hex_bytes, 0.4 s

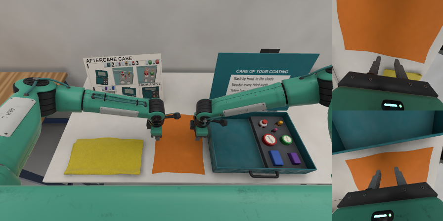R 153 706 354, 0 100 1, 0 1 -100, 40. L -42 705 355, 0 100 0, -1 0 -100, 40. Base. Head 0 54. Camera 787, 0 82 58, 100 0 0

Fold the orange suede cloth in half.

864828A2D7F7802835A3E87B7D8A1E7F6800832A1C800800800800800
